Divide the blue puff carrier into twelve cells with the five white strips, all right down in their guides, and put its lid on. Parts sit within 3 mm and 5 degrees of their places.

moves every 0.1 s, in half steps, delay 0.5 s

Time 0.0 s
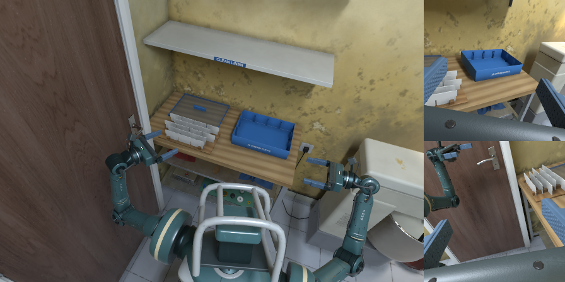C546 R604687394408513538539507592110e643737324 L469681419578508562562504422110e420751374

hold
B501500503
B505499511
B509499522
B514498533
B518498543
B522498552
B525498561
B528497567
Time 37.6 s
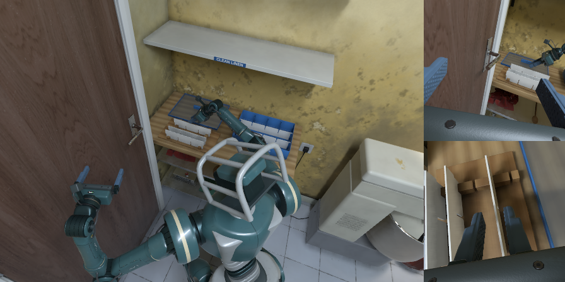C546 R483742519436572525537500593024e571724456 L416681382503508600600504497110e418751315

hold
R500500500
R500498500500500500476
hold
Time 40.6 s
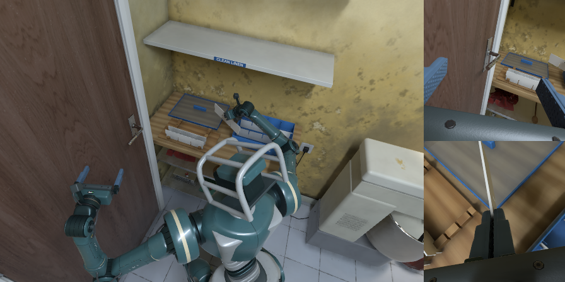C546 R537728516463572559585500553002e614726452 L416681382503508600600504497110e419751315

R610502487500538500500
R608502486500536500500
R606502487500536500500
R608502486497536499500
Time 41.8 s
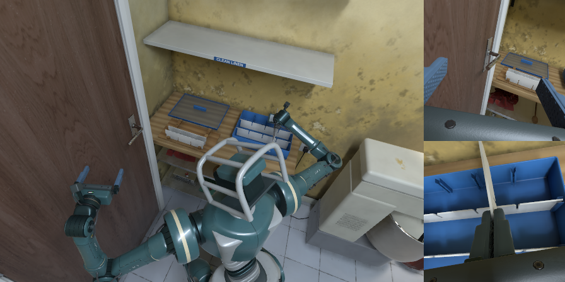C546 R609730509517573566596502473002e651713424 L416681382503508600600504497110e419751315

R497512499499500498500
R497526499
R499532498
R500532500
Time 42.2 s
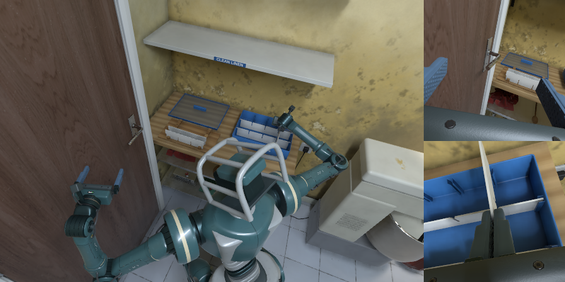C546 R615735508522573565594502466002e654711420 L416681382503508600600504497110e419751315

R500536500
R500540500
R500540500
R500540500
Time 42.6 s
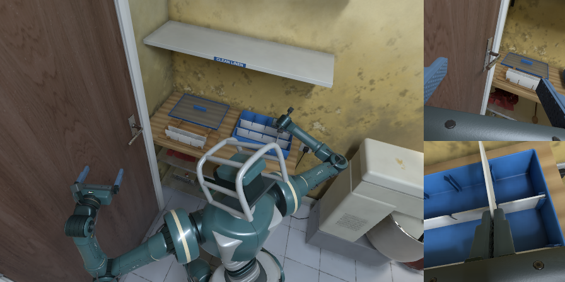C546 R614738508522573564594501466002e653711420 L416681382503508600600504497110e419751315

R500538500
R500534500
R499520498
R500506500
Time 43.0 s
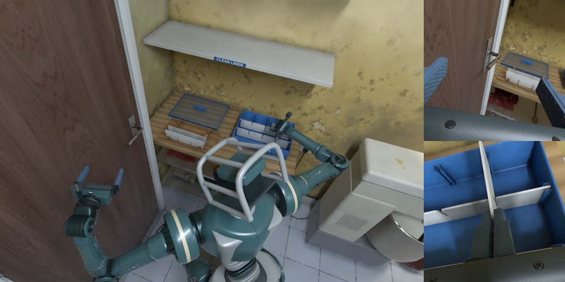C546 R614747508522573564594501466002e654711419 L416681382503508600600504497110e419751315

hold
R500502500
hold
R500502500500500500513
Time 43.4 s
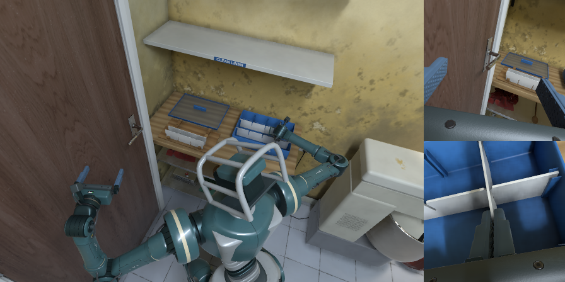C546 R614754508522573564594501466002e654711419 L416681382503508600600504497110e419751315

hold
hold
hold
hold
hold
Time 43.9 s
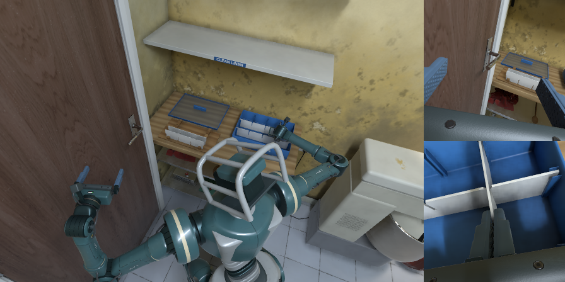C546 R614754508522573564594501466002e654711419 L416681382503508600600504497110e419751315

R500472500
R496444500
R473430502500492500500
R445434502500482500503
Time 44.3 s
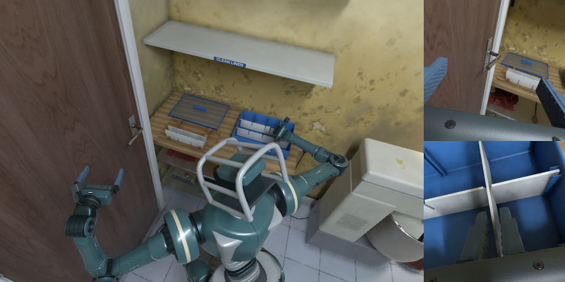C546 R614755508522573564594501466015e654711419 L416681382503508600600504497110e419751315

R418458502500474500500
R396488500500466500500
R387502501500464500500
R385502502502464499500e460536546
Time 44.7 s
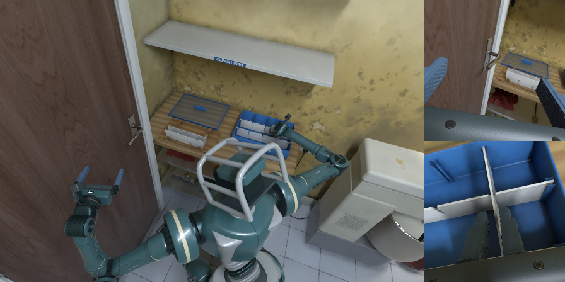C546 R613747508522573565594501467015e654711419 L416681382503508600600504497110e419751315

R386504499502464499500e454528548
R386502499500464500503
R386502499498464501500
R386502499500462500500
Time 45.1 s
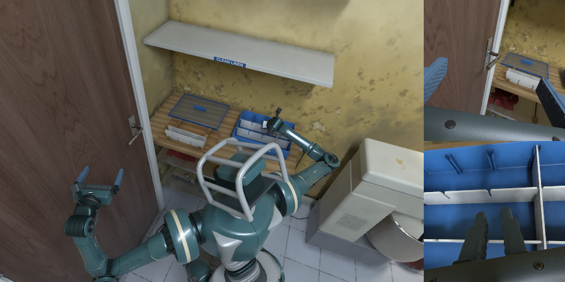C546 R594740508507573568599501488018e649717426 L416681382503508600600504497110e419751315

R385504497501462502500
R388504498501464502503
R387502496500464500500
R389502495500464500500
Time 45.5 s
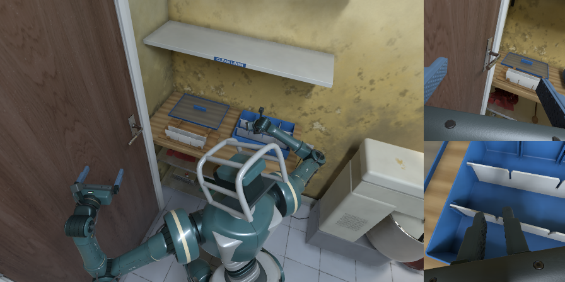C546 R569740508489573568599500516021e639725437 L416681382503508600600504497110e418751315

R389502495500464500500
R390502497500464500500
R387502496501464502500
R390504494501464502500
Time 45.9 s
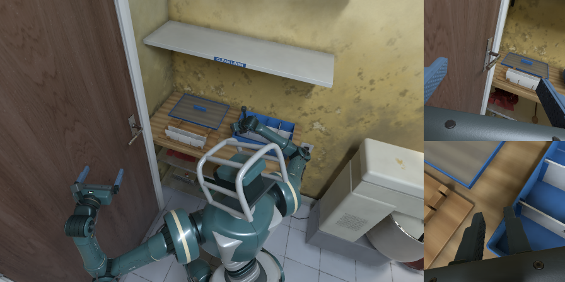C546 R543741507470573562590500543024e625730446 L416681382503508600600504497110e418751315

R389502493500464500500
R388502494500464500500
R390502494501464502500
R395502494501464502500
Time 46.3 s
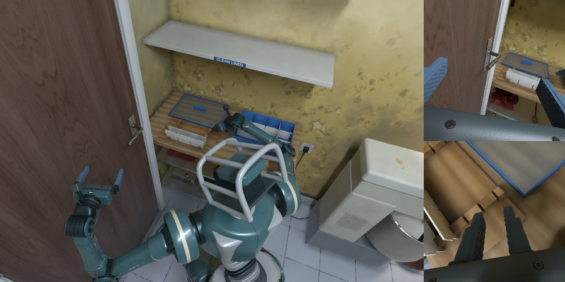C546 R518741506455573551575500566024e609732452 L416681382503508600600504497110e418751315

R416502495500472500500
R440500496500480500500
R470500497500490500500
hold
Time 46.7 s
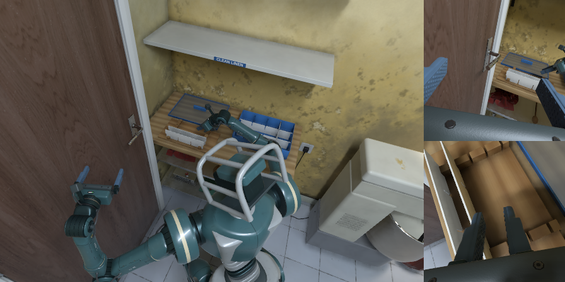C546 R493741504442573537554500584024e591732456 L416681382503508600600504497110e418751315

hold
R501500502
hold
R500512500
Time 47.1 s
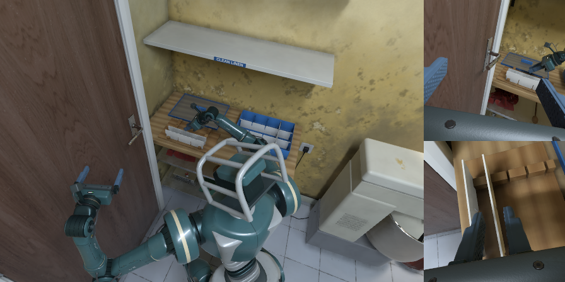C546 R477742503436573525537500593024e575728456 L416681382503508600600504497110e418751315

R500532500
R500546500
R500548500499500503500
R500534500
R501516502500500500500
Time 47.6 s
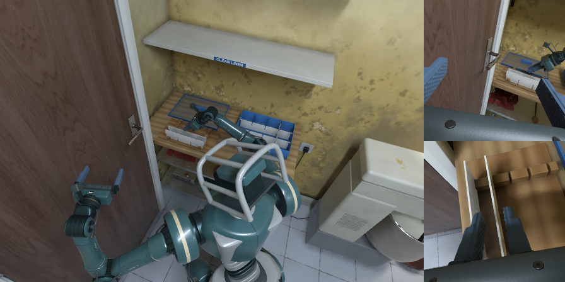C546 R476742503436572525536500593024e574728456 L416681382503508600600504497110e418751315

hold
R500500500
R500500500500500500476
hold
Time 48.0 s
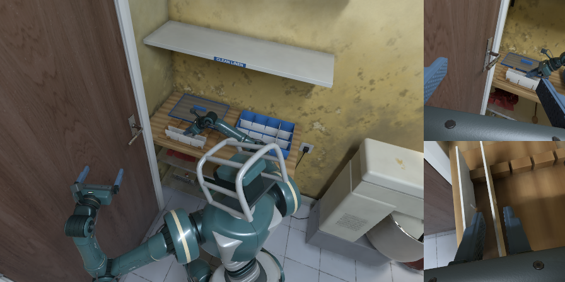C546 R476750503435572525536500593024e575733455 L416681382503508600600504497110e418751315

hold
hold
hold
hold
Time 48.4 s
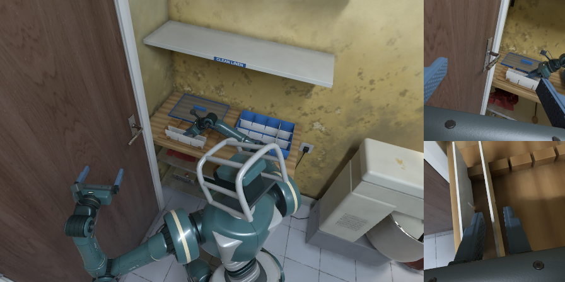C546 R476752503435572525536500593024e575734455 L416681382503508600600504497110e418751315

hold
hold
R500474500
R500444500
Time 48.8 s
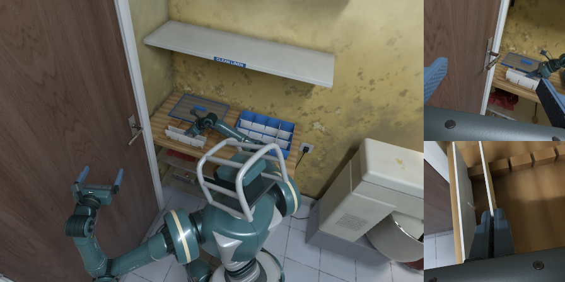C546 R476752503435572525536500593002e575734455 L416681382503508600600504497110e418751315

R500416500
R505404501500502500500
R530414503500512500500
R558438508500522500500
R581468513500530500500
R590492512500534500500
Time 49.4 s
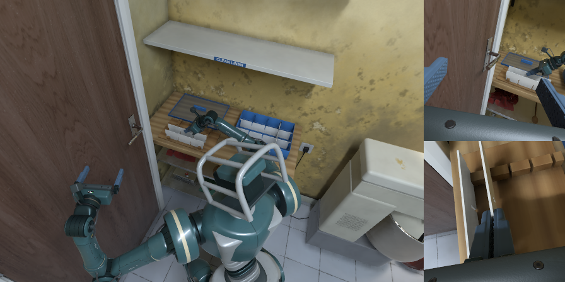C546 R476746503435572525537500593002e575731456 L416681382503508600600504497110e418751315

R595502512500536500500
R595502512500536500500
R595502512500536500500
R598502513500536500500
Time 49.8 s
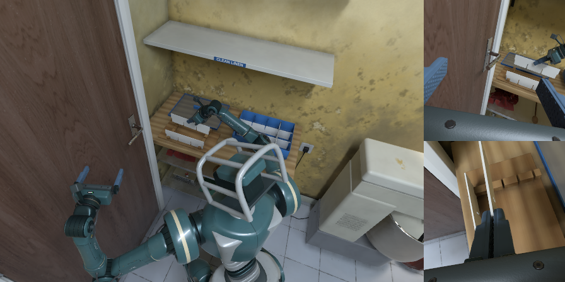C546 R483729504438572531545500590002e578722458 L416681382503508600600504497110e418751315

R597504511498536501500
R597502511497536499500
R597502511499536498500
R596502509500536500500
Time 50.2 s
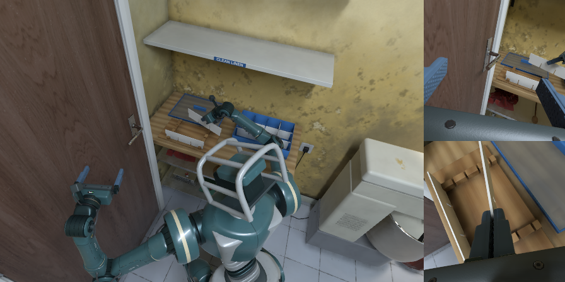C546 R503728507448572546567501575002e594724458 L416681382503508600600504497110e418751315

R597502508500536500500
R597502508499536498500
R597502508499536498500
R597502508500536500500
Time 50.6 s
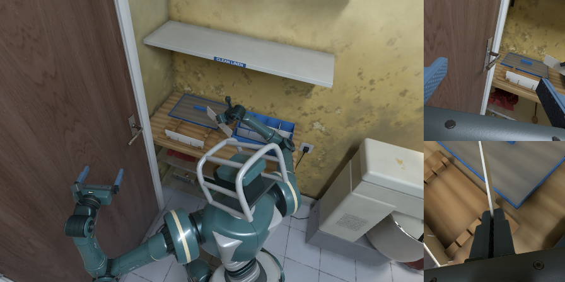C546 R522728509460572557583501556002e608725455 L416681382503508600600504497110e418751315

R600502509500538500500
R599502507500536500500
R598502505500536500500
R596502506500536500500
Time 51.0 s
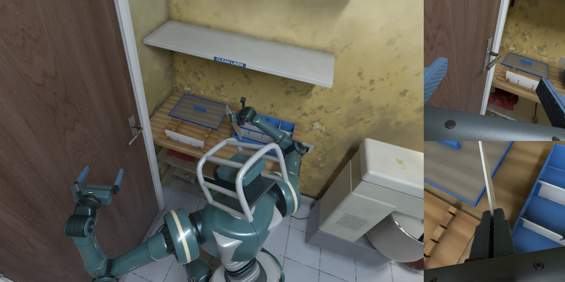C546 R547729512480572566596501528002e619724450 L416681382503508600600504497110e418751315

R596502506499536498500
R591504505499534498500
R567518503500526500500
R538530501500514500500
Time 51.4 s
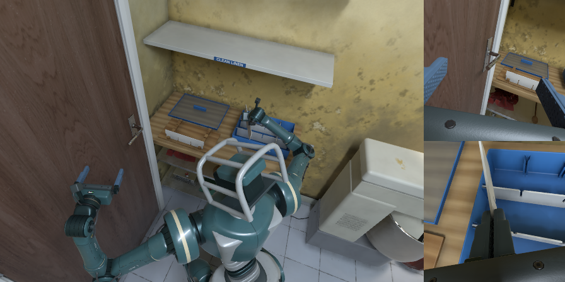C546 R569729514499572569600502500002e629723445 L416681382503508600600504497110e418751315

R517522502500506500500
R504508500
hold
hold
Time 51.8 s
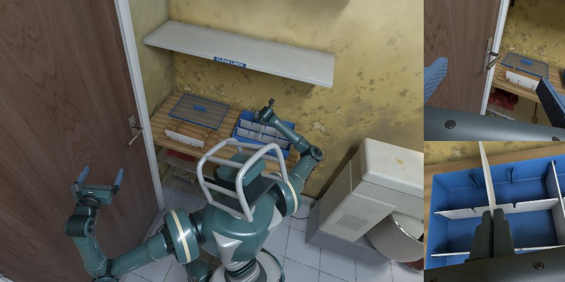C546 R587730515515573567597501476002e636721440 L416681382503508600600504497110e418751315

R497512499
R497526499499500498500
R499532498
R499532498
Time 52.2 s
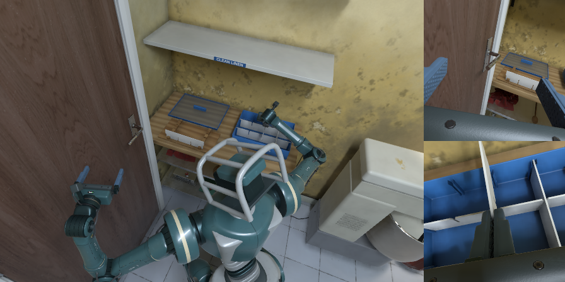C546 R595734516522573565594502467002e639721437 L416681382503508600600504497110e418751315

R500536500
R500540500
R500542500
R500540500
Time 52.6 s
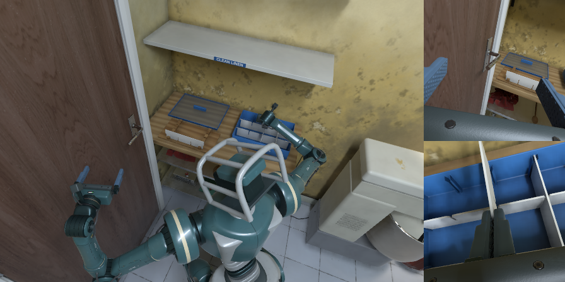C546 R595738516522573565594501467002e639722437 L416681382503508600600504497110e418751315

R498538501
R498534501
R500520500
hold
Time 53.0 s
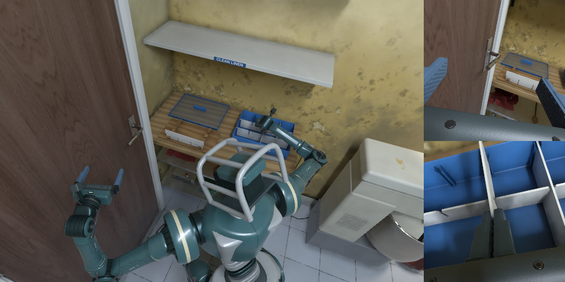C546 R595747515523573565594501466002e640723436 L416681382503508600600504497110e418751315

hold
hold
R500502500498500501513
hold
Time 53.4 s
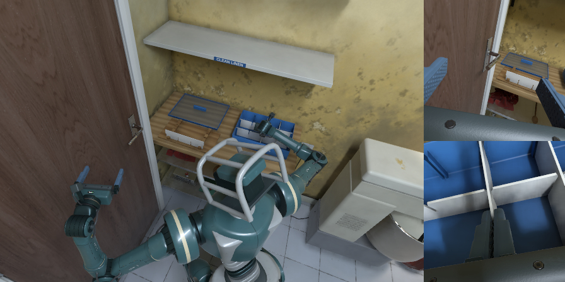C546 R595754516523573565594501466002e641725434 L416681382503508600600504497110e418751315

R500500500
hold
hold
hold
R500472500
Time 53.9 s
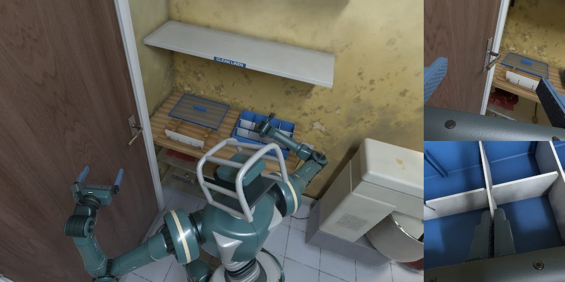C546 R595755515522573565594501466007e641725434 L416681382503508600600504497110e418751315

R496446500500498500500
R476430498500492500500
R453432495500484500503
R428458491500474500500
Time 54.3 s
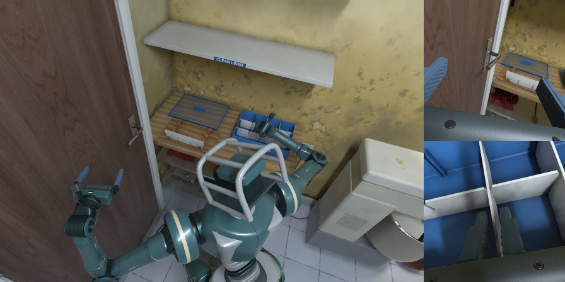C546 R595755515522573564594501466015e641725434 L416681382503508600600504497110e418751315

R408488489500466500500
R401502488500464500500
R398504488500464500500
R400502487500464500500
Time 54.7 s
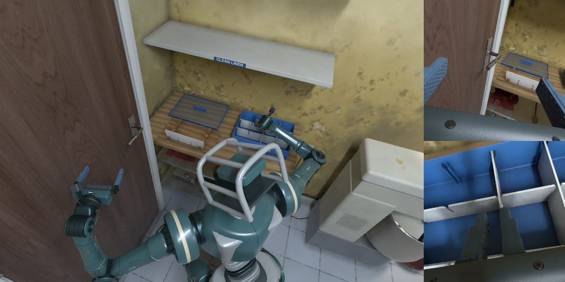C546 R592745515520573565595501469015e640724436 L416681382503508600600504497110e418751315

R400502487500464500503
R400504487500464500500
R400504487500464500500
R399502485501462502500
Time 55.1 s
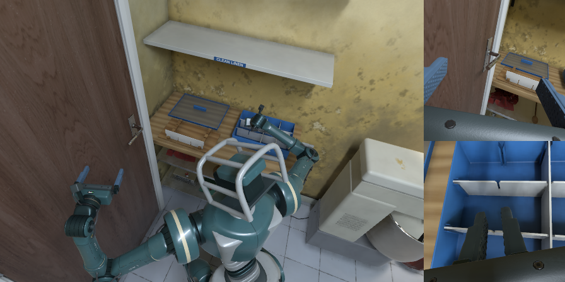C546 R574739513505573568600501492018e633726442 L416681382503508600600504497110e418751315

R401502486501464502503
R400502484500464500500
R402502483500464500500e448500519
R399502482500462500500e446498518
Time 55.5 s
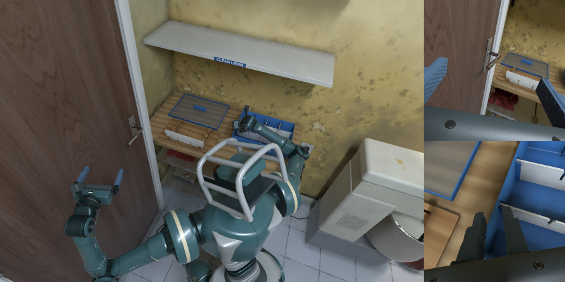C546 R549740509484573566597500523021e624729447 L416681382503508600600504497110e418751315

R399504482500462500500e445500516
R402504483501464502500
R401502481501464502500
R401502481500464500500
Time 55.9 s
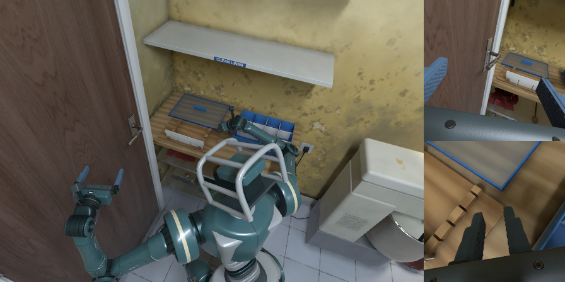C546 R527740505466573560587501549024e612731452 L416681382503508600600504497110e418751315

R404502482500464500500
R406502481500464500500
R408502482500466500500
R425502483501472502500
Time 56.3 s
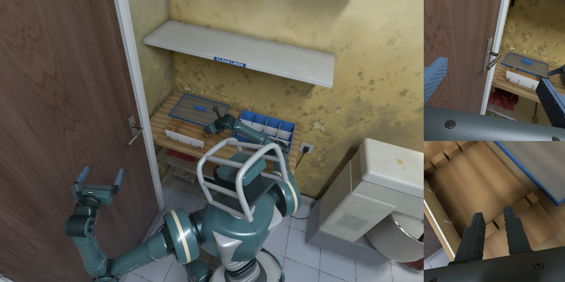C546 R504741501451573548570500571024e600731455 L416681382503508600600504497110e418751315

R446500487501480502500
R473500493500490500500
R490500499500496500500
hold
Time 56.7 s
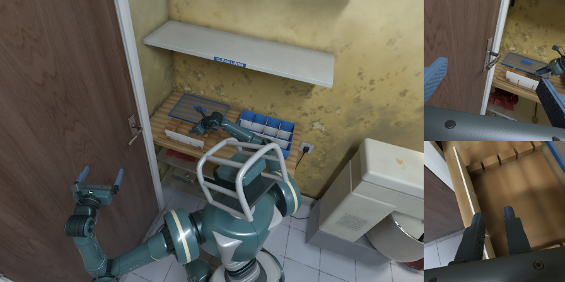C546 R483742496440573533548500588024e584730457 L416681382503508600600504497110e418751315

hold
hold
hold
R503500501
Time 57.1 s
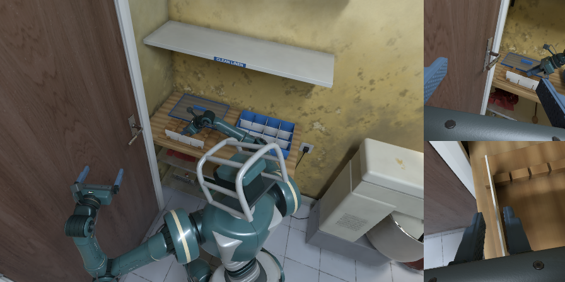C546 R473742494436573525536500593024e574728456 L416681382503508600600504497110e418751315

hold
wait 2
R500522500
R502542499
R502548499
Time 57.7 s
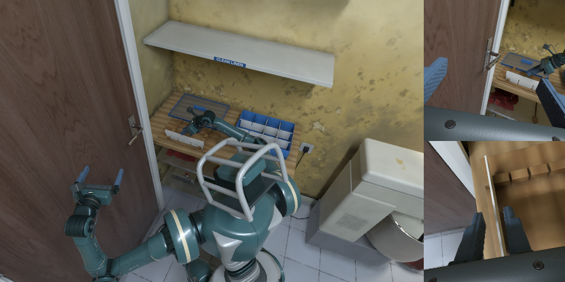C546 R473742494436573525536500593024e574728456 L416681382503508600600504497110e418751315

R500542500
R499528498
hold
hold
R500500500498500501476
